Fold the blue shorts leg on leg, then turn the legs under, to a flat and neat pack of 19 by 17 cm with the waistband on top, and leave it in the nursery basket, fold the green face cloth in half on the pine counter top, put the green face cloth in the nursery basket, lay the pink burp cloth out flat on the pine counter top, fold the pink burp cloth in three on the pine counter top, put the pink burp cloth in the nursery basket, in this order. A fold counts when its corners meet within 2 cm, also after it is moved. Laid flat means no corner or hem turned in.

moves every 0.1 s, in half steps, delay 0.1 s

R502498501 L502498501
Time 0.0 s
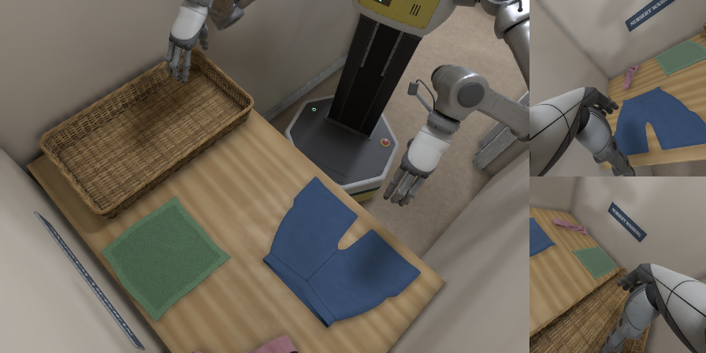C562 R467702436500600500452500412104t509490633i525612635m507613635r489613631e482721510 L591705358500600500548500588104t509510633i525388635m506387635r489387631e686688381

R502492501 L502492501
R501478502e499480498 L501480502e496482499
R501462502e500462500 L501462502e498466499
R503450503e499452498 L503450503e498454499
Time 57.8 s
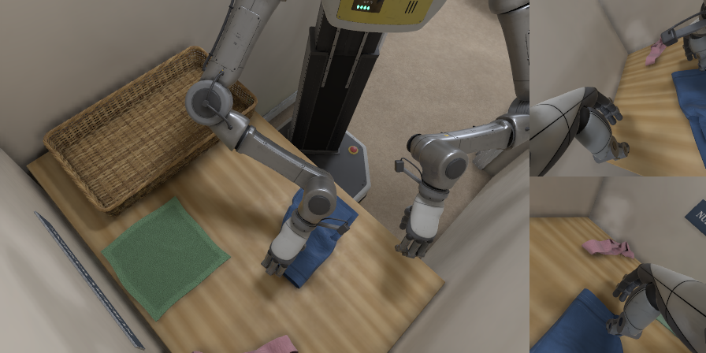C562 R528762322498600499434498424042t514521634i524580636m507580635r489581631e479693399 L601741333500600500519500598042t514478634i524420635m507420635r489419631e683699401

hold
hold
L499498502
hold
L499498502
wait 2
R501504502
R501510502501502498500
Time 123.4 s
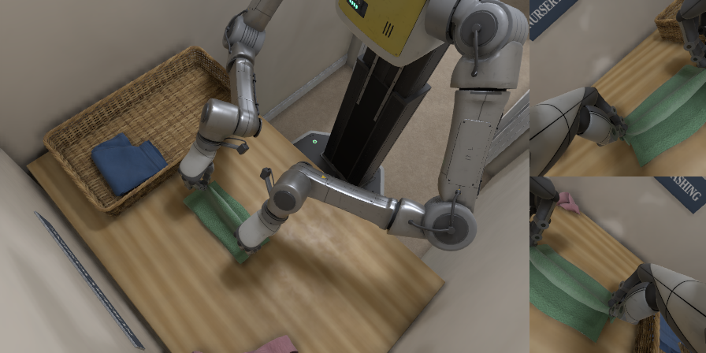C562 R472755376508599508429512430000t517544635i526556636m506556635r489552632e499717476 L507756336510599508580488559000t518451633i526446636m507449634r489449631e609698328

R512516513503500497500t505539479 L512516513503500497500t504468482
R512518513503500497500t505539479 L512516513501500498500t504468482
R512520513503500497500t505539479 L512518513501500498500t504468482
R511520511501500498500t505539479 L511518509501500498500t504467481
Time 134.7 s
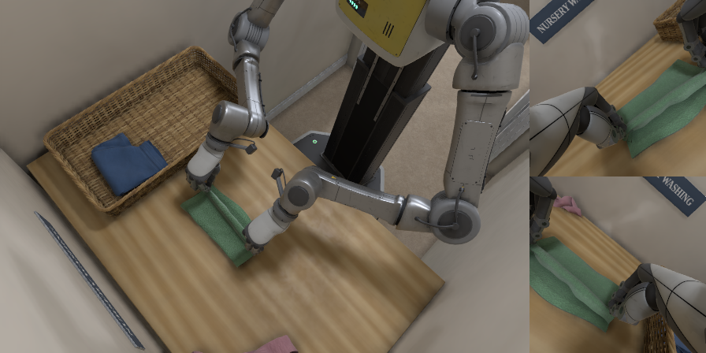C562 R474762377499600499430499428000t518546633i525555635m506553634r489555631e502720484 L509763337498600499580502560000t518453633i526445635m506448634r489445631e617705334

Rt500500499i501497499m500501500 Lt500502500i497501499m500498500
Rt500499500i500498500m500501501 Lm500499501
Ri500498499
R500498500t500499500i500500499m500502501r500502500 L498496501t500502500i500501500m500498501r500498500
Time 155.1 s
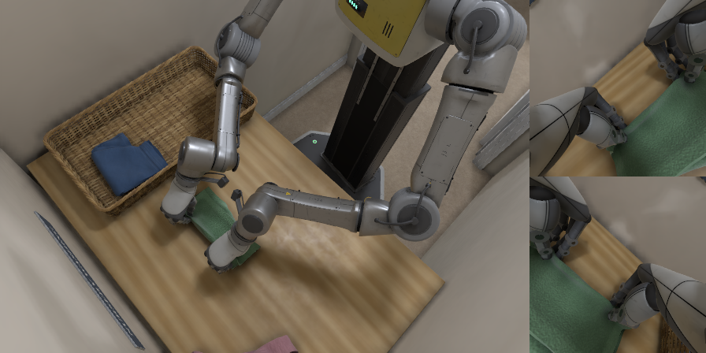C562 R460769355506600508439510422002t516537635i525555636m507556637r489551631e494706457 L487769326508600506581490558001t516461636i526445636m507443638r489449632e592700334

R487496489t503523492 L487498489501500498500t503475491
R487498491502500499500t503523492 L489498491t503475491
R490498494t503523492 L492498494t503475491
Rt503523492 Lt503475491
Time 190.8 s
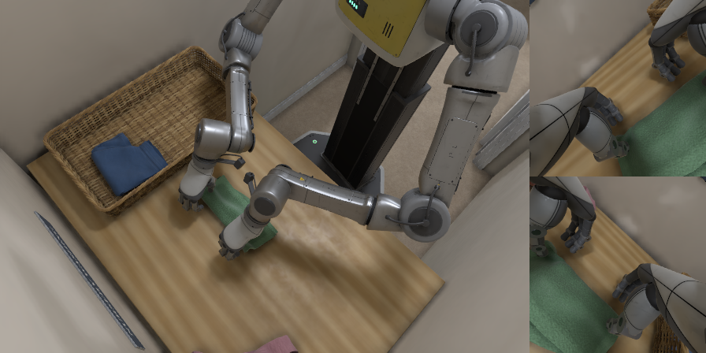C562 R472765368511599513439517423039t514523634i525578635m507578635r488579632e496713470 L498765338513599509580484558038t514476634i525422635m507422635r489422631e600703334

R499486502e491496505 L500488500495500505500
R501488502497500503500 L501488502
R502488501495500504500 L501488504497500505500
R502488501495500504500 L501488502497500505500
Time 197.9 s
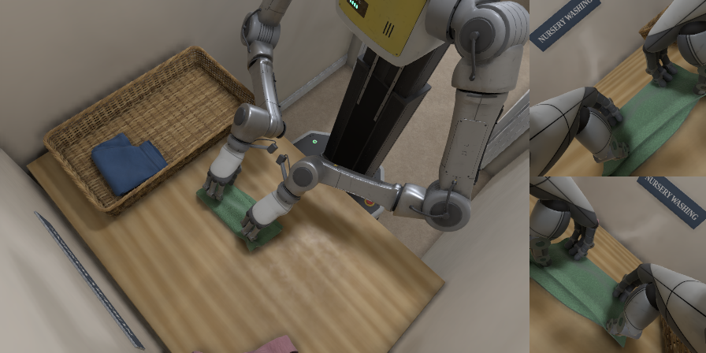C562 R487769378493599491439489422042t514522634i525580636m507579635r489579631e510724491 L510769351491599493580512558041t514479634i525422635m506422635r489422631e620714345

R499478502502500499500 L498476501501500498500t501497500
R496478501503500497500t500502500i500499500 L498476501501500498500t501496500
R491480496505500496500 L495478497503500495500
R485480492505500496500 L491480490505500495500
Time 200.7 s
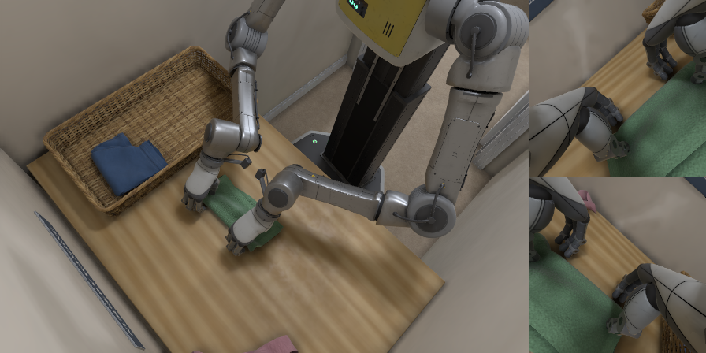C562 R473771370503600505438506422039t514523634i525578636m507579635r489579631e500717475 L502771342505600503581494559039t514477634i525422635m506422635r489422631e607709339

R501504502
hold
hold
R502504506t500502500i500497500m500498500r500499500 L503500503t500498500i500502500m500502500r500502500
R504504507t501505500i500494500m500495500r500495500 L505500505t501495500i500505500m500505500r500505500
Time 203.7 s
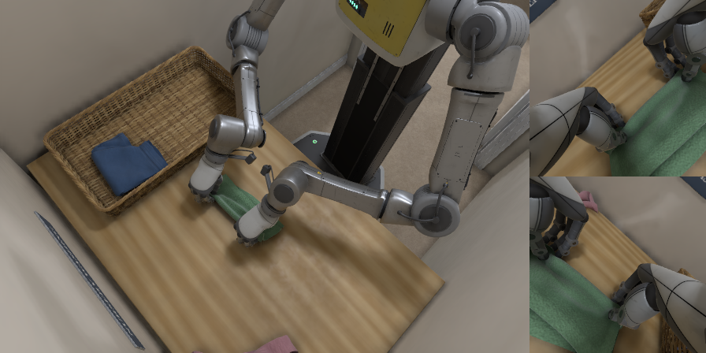C562 R476770373504600505438506421003t516538635i525557636m507558637r489552632e501718479 L505770345505600504581494559003t517461635i525441636m506444636r489448632e610709339

R504480505t502520493 L504478505t502481493
R504480505t502520493 L505478505t502481493
R504480505498500501500t502520493 L506478507498500501500t502481493
R505478505t502520493 L507478509t502481493
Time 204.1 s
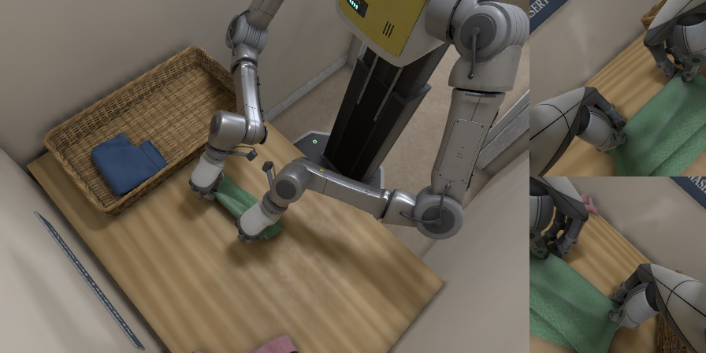C562 R477767373503600505438506422003t516538635i525557636m507558637r489551632e500718479 L506766346504600503581494559002t517461635i525441636m506444636r489448632e611708338

R508478506t502520493 L508478508t502481493
R508478508t502520493 L511478509499500502500t502481493
R509478510498500501500t502520493 L512478513t502481493
R509476510t502520493 L513478515t502481493
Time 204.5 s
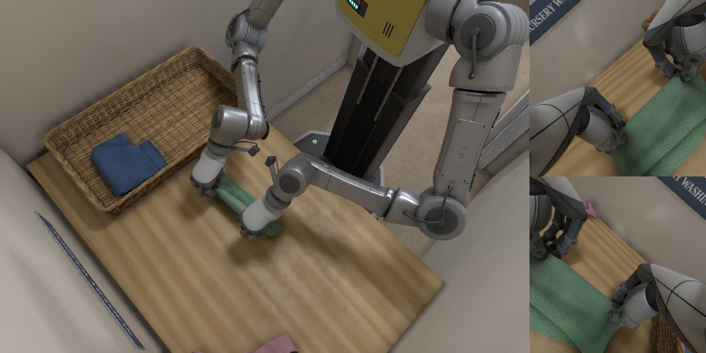C562 R478762374503600504438505421003t516538635i525557636m507558637r489551632e500718481 L507762347503600502581496559002t517461635i525441636m506443636r489448632e612708337

R511478511499500502500t502520493 L513478515t502481493
R511480511t502520493 L514480515t502481493
R511480511t502520493 L514480515t502481493
R512480513t502520493 L514480515t502481493
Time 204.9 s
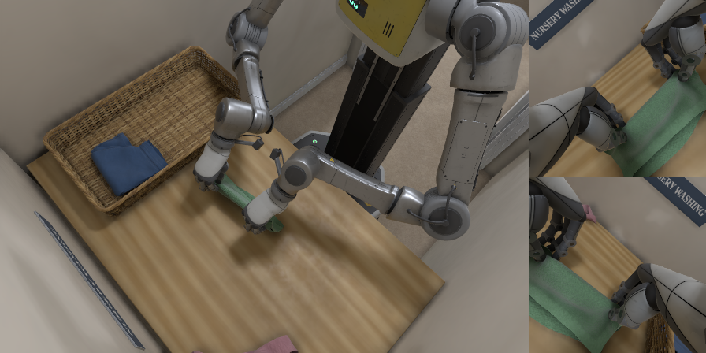C562 R480758376502600503438503421003t516538635i525557636m507558637r489551632e501719483 L510758350503600502581496559002t517461635i525441636m506443636r489448632e614708337

R514482513t502520493 L515482517t502481493
R514484513t502520493 L515484517t502481493
R514484513t502520493 L515484517t502481493e505496495
R514486513t502520493 L515486517t502481493
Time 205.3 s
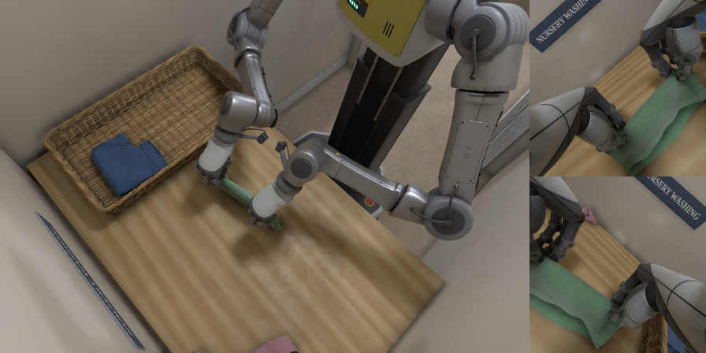C562 R483754378502600503438503421003t516538635i525557636m507558637r489551632e501719484 L513754353503600502581496559002t517461635i525441636m506443636r489448632e616708337

R516488514t502520493 L515490517t502481493
R516492514t502520493 L515494517t502481493
R514494513t502520493 L515494517t502481493
R512494513t502520493 L513496515t502481493
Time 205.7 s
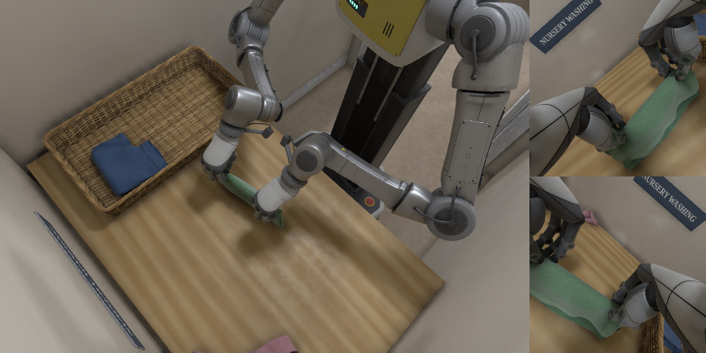C562 R486752381502600503438503421003t516538635i525557636m507558637r489551632e502720486 L516752356503600502581496559002t517461635i525441636m506443636r489448632e618708337

R511494511t502520493e496498507 L512496513t502481493
R511496511t502520493 L512496513t502481493
R509498510t502520493 L511498511t502481493
Rt502520493 Lt502481493
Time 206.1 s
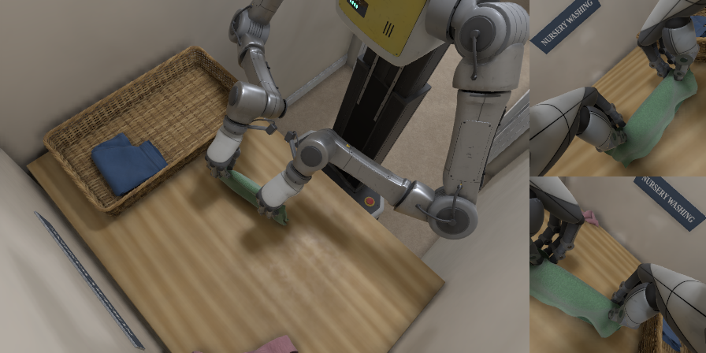C562 R488751383502600503438503422003t516538635i525557636m507558637r489551632e502721488 L519751358503600502581496559002t517461635i525441636m506443636r489448632e619709338

Rt502520493 Lt502481493
Rt502520493 Lt502481493
Rt502520493 L501498502t502481493
Rt502520493 Lt502481493
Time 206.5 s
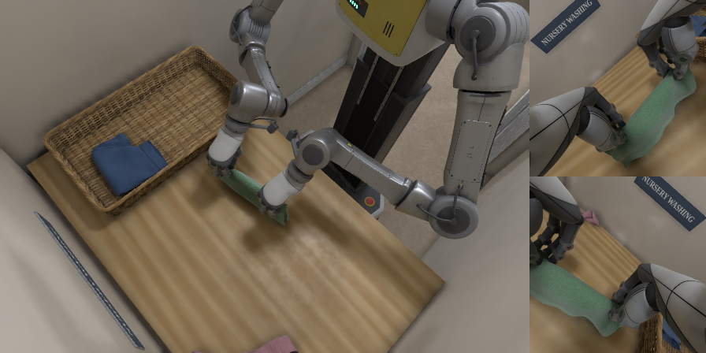C562 R489751384502600503438503421003t516538635i525557636m507558637r489551632e503721489 L519751359503600502581496559002t517461635i525441636m506443636r489448632e620709339

Rt502520493 Lt502481493
R501500502498500501500t502520493 L501500502499500502500t502481493
R498502501497500503500t502520493 L498502501497500505500t502481493
R495502497495500504500t502520493 L498502499495500505500t502481493
R495502495495500504500t502520493 L498502499495500505500t502481493
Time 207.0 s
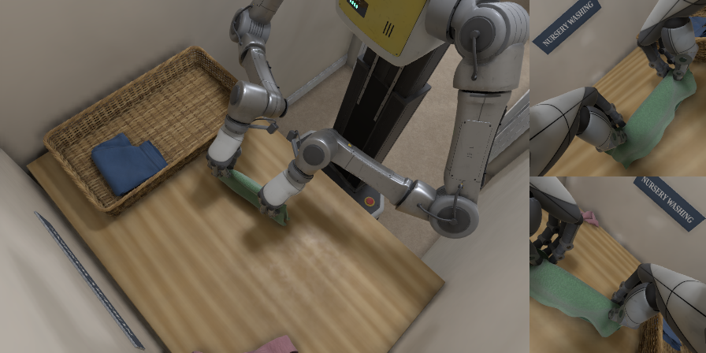C562 R488752383501600501438502421003t516538635i525557636m507558637r489551632e503721489 L519752359501600501581499559002t517461634i525441636m506443636r489448632e620709339

R493504496493500506500t502520493 L498504499496500507500t502481493
R495506495491500507500t502520493 L497504497494500508500t502481493
R495506495491500507500t502520493 L497506497494500508500t502481493
R493506496491500507500t502520493 L495506497494500508500t502481493
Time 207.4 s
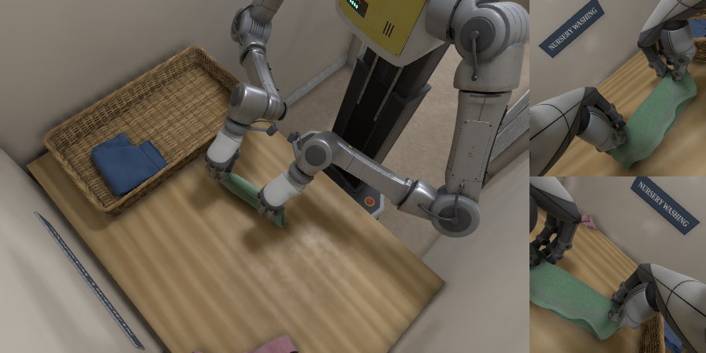C562 R487753382497600496438495421003t516538635i525557636m507558637r489551632e504721490 L518753358496600497581505559002t517460634i525440636m506443636r489448632e622710340

R493506496491500507500t502520493 L495506497494500510500t502481493
R493506496490500507500t502520493 L495506495493500510500t502481493
R493508496490500507500t502520493 L494508493493500510500t502481493
R495508495490502509500t502520493 L494510493493500510500t502482493
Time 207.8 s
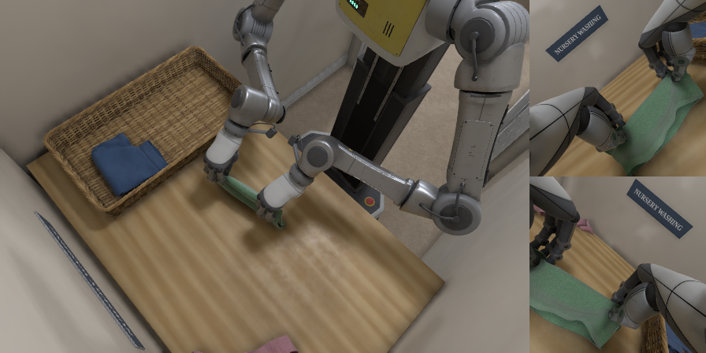C562 R485755380492599490439487422003t517539635i525557636m507558637r489551632e505722492 L516755356490599492580513558002t517460634i525440636m506443636r489448632e624711342

R495508495490502509500t502519493 L495510495493500510500t502482493
R495510495490500509500t502519493 L495510495493500510500t502482493e505502503
R493512496490500507500t502519493 L493510496493500510500t502482494
R493512496490500507500t502519494 L492510494493500510500t502482494
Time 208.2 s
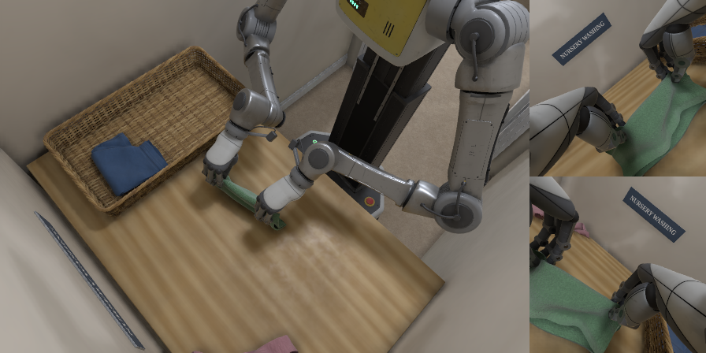C562 R483757378486598483439478423003t517539634i525558636m507559637r489551632e507723494 L514757354483598487579522557002t517460634i525440636m506443636r489448632e626712343

R493510496490500509500t502519494 L495512495493500512500t502482494
R493512496490500509500t502519494 L496512495493500512500t502482494
R495514497490500507500t502519493i497486495 L495512495493500510500t502482494
R495514497490500507500t502519493 L495512495493500510500t502482494
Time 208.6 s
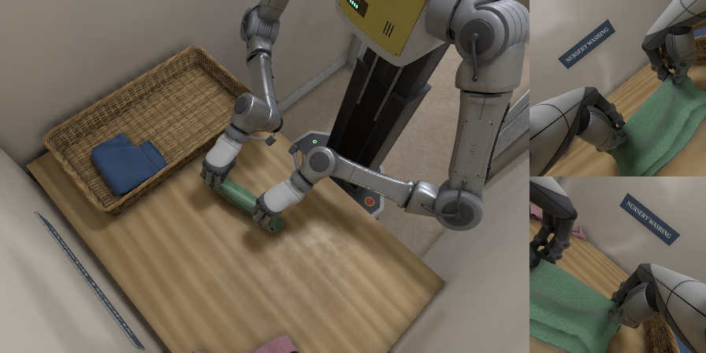C562 R481760377481595476441470425003t517539635i525558637m507559637r489551632e510725495 L513760353475595482577531556002t517460634i525440636m506443636r489448632e628714345

R495512497490500507500t502519493 L495514497493500510500t502482494
R495512497490500507500t502519493 L495514497494500510500t502482494
R497514497491500507500t502519493m499491495 L497512497494500508500t502482494
R497514497491500507500t502519493 L497512497494500508500t502482494
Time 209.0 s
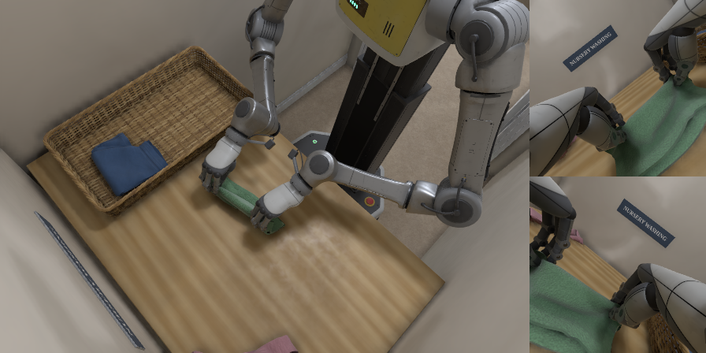C562 R480763375476592470443462428003t517539635i524558637m507559637r489551632e514726496 L511763351469592478575538554002t517459634i525439636m506443636r489448632e629716348

R498512499491500507500t502519493 L497514497494500508500t502483494
R498512501493500506500t502519493 L498512499496500507500t502483494
R498510501493500506500t502519494 L498510501496500507500t502483494
R498508499493500504500t502519494e506502498 L500510500495500505500t502483493
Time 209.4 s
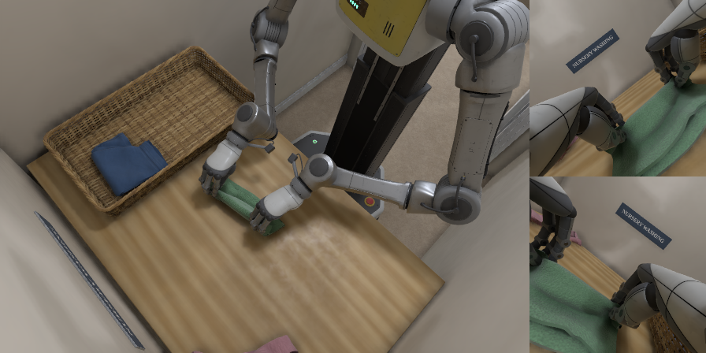C562 R479765374472590465445456430002t517539634i524558637m506559637r489551632e518727497 L510765350464590474573544553002t517459634i525439636m506443636r489448632e629717350

R498506501t502519493 L500506500497500505500t502483493
R499502502498500501500t502519493i498485494 L501502502t502483494
R501500502t502519493 Lt502482494
Rt502519493 Lt502482494
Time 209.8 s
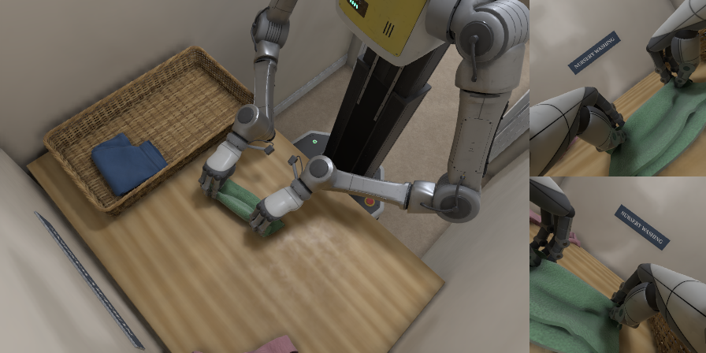C562 R478767374471588463445453431002t517540635i526558637m506559637r489551632e519728497 L510767350462588472571547552002t517459634i525440636m506443636r489448632e630718352

Rt502519494i496486495 Lt502482494
R501494502t502519494 L500496500499500498500t502483494
R500484500504500499500t502519493 L498484501503500495500t502483494
R498474499507500496500t502520493m500491496 L498472499506500492500t502483494e490488478
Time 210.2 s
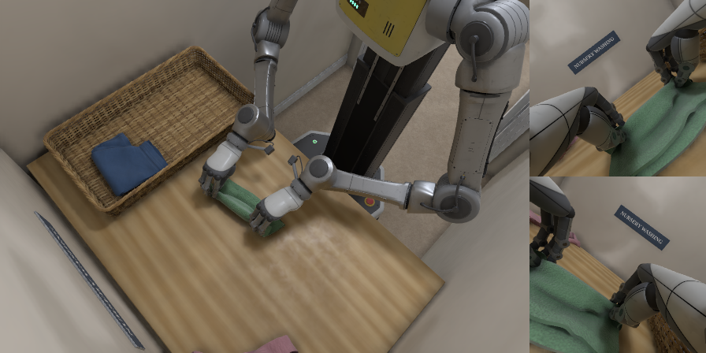C562 R478766374471589463445453431002t517539635i526557636m506558637r489551632e519728497 L510766350463589473572546552002t517459634i525439636m506443636r489448632e630718352

R498468499510500493500t502520493 L495462497507500490500t502483494
R497464497510500491500t502520493 L493458496507500488500t502482494
R495460495510500491500t502521493i497486495 L492456492507500488500t502482493
R493456496512500490500t502521493m499491496 L489456491509500487500t502482493
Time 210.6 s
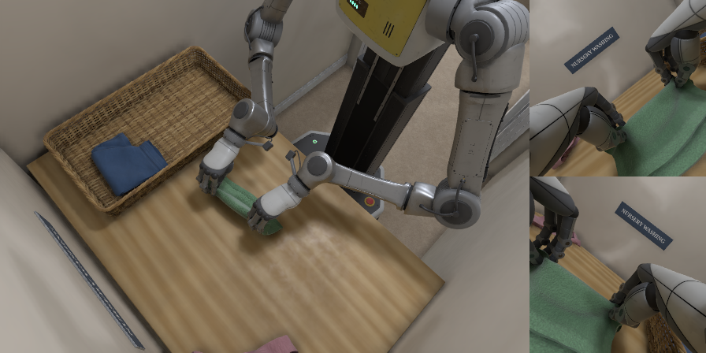C562 R478760373476592469443461428002t517539635i526556636m507558637r489551632e513726495 L509759349469593478575538554002t517459634i525440636m506443636r489448632e627715347

R492454492512500490500t502521493 L487454489509500487500t502482493e468476465
R489454491512500490500t502522493m499490496 L484452486509500487500t502482494e463472463
R484452486512500490500t503522493i495487495 L478450479507500488500t502482494e459472464
R478450481512500492500t503522492 L472450475507500490500t502482494e455470465
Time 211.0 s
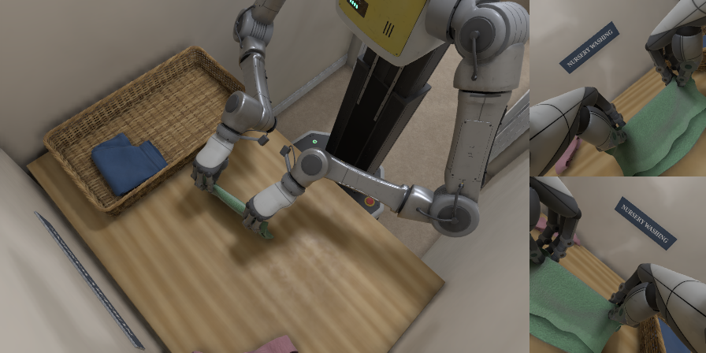C562 R476751372483596477440472425002t516539635i527555636m507558637r489551632e505722490 L506750346478596484578527556002t517460634i525440636m506443636r489448632e622710340

R473450476512500492500t503523492m499490495 L467452470507500490500t502482493
R470454473510500493500t503523492i496486494 L464458466506500490500t502482493
R469464471507500494500t503523492 L464466466505500495500t502482493
R470474473t503523492e469472463 L466478466501500498500t502482493
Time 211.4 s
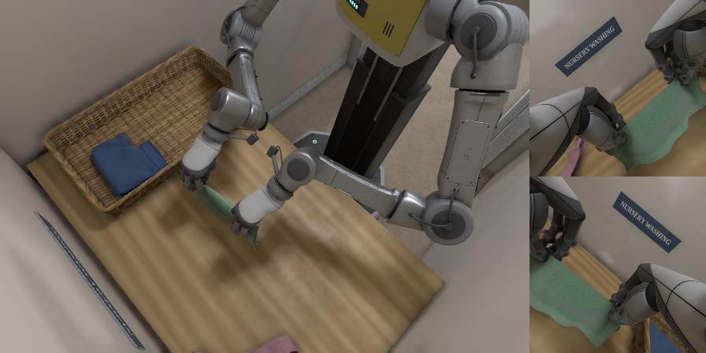C562 R470742366488598486439481423002t516539635i526556636m507557637r489551632e496716481 L499741339485598489580518557002t517460634i525440636m506443636r489448632e612704333

R470482473t503522492 L466484466t502482493
R468488474500500500500t503522492 L466488468t502482493
R468492474t503522492 L467492470t502481493
R468492474t503522492 L467492470t502481493e468482490
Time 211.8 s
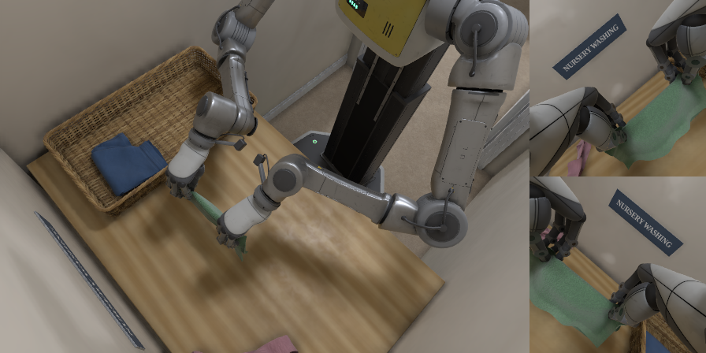C562 R463739360489599487439483423002t516539635i527556636m507557637r489551632e491711474 L491738332486598490580518557002t517460634i525440636m506443636r489448632e606700330

R470494475t503522492 L467494472t502481493
R473494476t503522492 L472494473t502481493
R476496480t503522492 L475496476t502481493
R478496481t503522492 L478496479t502481493
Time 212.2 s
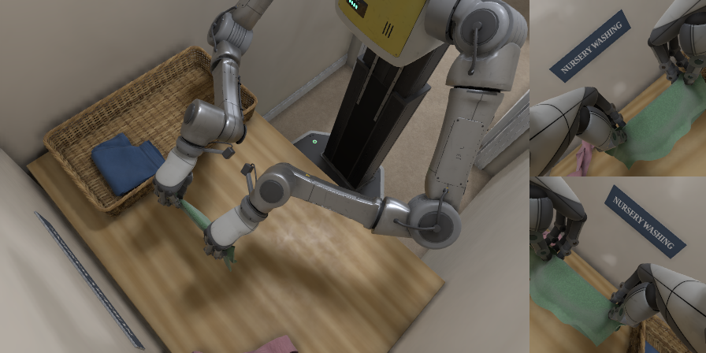C562 R457738354489599487439483423002t516539635i527556636m507557637r489551632e489707468 L485738325486598490580518557002t517460634i525440636m506443636r489448632e600697328

R482500486498500501500t503522492 L481500484t502481493
R484502488497500503500t503522492 L486504487499500502500t502481493
R487504491495500504500t503522492 L489504491497500505500t502481493
R493506496495500504500t503522492 L495506495497500505500t502481493
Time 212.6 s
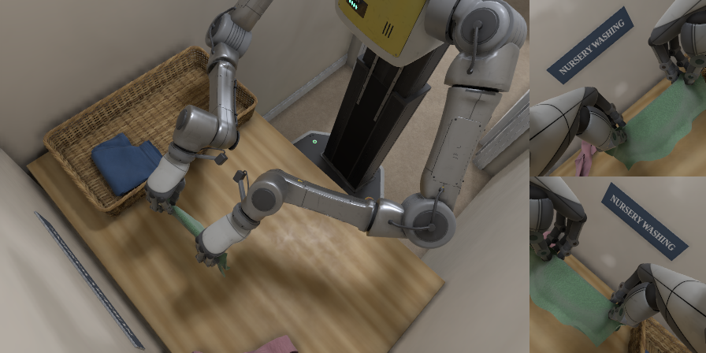C562 R453738350488598485439481423002t516539635i527556636m507557637r489551632e488705464 L481739321485598489580519557002t517460634i525440636m506443636r489448632e597696328

R501510504495500504500t503522492 L501508502495500505500t502481493
R509512510495500504500t503522492 L507512509t502481493
R514512515497500503500t503522492 L514514515497500503500t502481493
R518514520497500503500t503522492 L520514519497500505500t502481493
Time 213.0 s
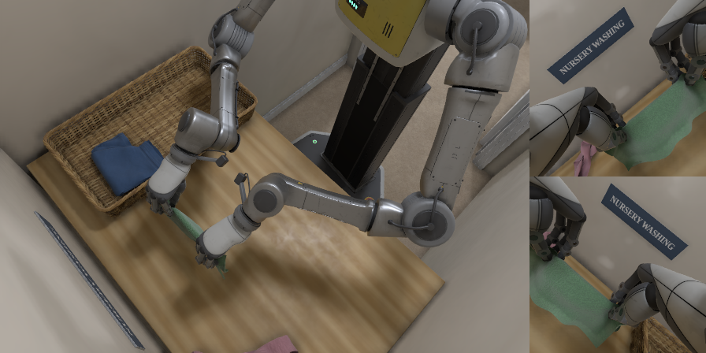C562 R453741350486597482440477424002t516539635i527556636m507557637r489551632e490707465 L481741321482597487579522557002t517460634i525440636m506443636r489448632e598698330

R520514521t503522492 L520512521t502482493
R520512521t503522492 L520512521t502482493e512508505
R520510519t503522492 L520510521t502482493
R520510521t503522492e503510518 L522510521t502481494
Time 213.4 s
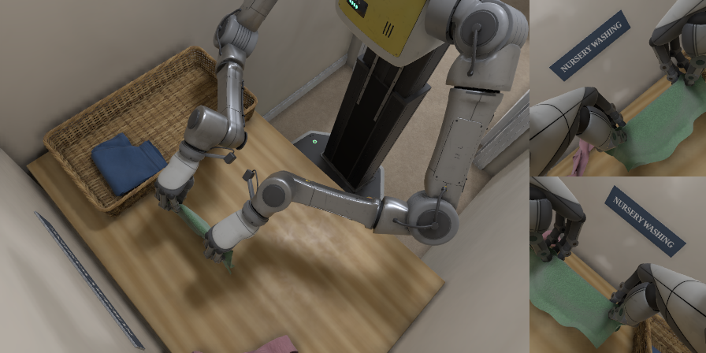C562 R457744354485597481440476424002t517539635i527556636m507557637r489551632e493711470 L485744325480597486579525556002t517460634i525440636m506443636r489448632e602702332

R523510523t503522492e503510520 L522510521t502481494
R521510523t503522492 L523508523t502481494
R523512523t503522492 L523512523t502482493
R523512525t503522492 L523512523t502482494
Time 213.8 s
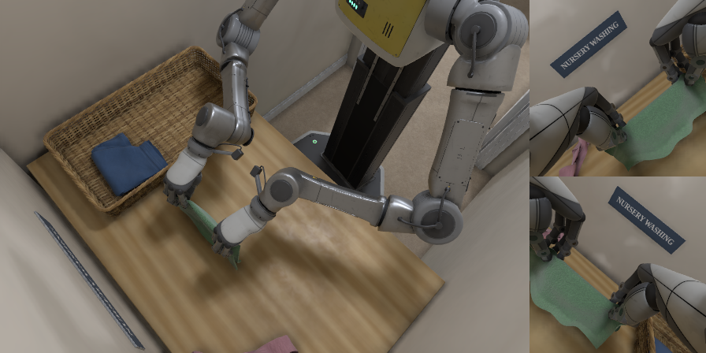C562 R461747358485597481440476424002t517539635i527556636m507557637r489551632e494714474 L489746330480597486579525556002t517459635i525440636m506443636r489448632e606704333

R523514523t503522492 L523514523t502482494
R523516523t503522492 L523516523t502482494
R523516523t503522492 L521516523t502482494
R520518521t503522492 L521518523t502482493e513508509
